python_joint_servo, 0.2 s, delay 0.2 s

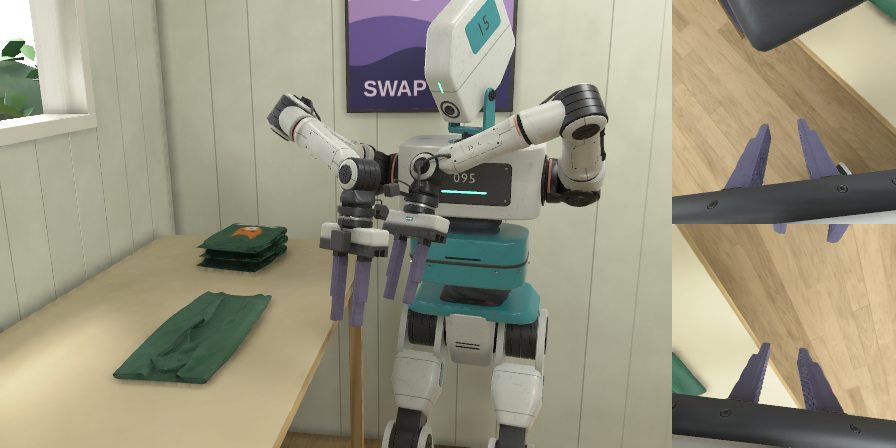R joints 125 24 -126 91 -69 66 81, 542 -144 917, 21 -4 -98, 42 91 6, 39. L joints 126 1 -109 108 95 -61 80, 408 -80 916, 39 -13 -91, -43 -90 -5, 39. Torso joints 269. Base. Camera 1590 227 1379, -91 -34 -25, -34 94 -2
right.servo_j([2.185, 0.410, -2.206, 1.588, -1.200, 1.160, 1.414])
right.gripper.move(0.039)
left.servo_j([2.195, 0.024, -1.908, 1.886, 1.655, -1.065, 1.391])
left.gripper.move(0.039)
torso.move(0.269)
base.move(0.000, 0.000, 0.000)

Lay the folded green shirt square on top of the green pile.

right.servo_j([2.184, 0.412, -2.207, 1.588, -1.200, 1.160, 1.413])
left.servo_j([2.196, 0.022, -1.906, 1.885, 1.657, -1.067, 1.391])
base.move(0.006, -0.001, -0.220)
